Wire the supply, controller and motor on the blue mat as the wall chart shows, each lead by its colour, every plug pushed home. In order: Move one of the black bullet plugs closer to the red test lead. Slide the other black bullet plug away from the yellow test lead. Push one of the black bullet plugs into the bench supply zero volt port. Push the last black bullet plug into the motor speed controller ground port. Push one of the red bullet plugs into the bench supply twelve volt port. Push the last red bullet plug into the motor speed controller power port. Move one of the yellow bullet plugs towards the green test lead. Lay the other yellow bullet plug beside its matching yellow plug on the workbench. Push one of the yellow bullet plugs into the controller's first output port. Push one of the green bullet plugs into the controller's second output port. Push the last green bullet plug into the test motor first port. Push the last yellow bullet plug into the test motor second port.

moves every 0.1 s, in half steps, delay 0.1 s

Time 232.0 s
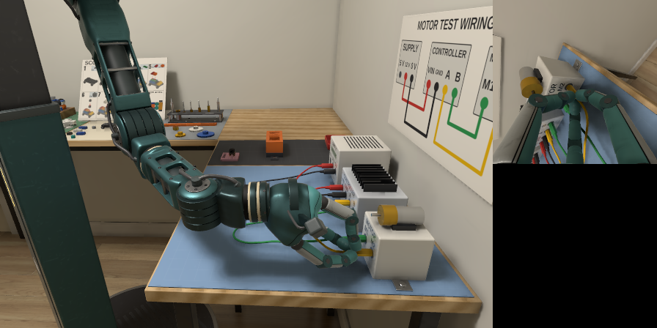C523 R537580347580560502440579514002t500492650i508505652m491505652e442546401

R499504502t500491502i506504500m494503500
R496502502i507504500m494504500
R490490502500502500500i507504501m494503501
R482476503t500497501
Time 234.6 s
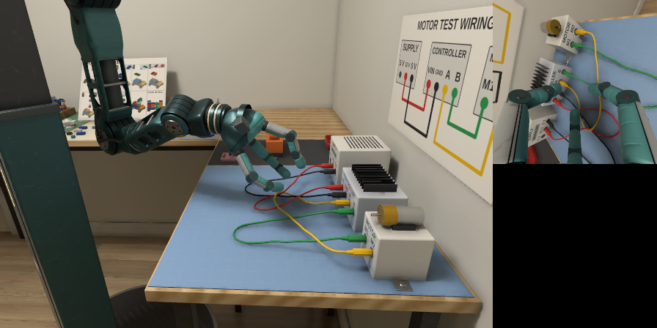C523 R516564384570567476437574522050t500467653i529516653m471517652e414559439

done
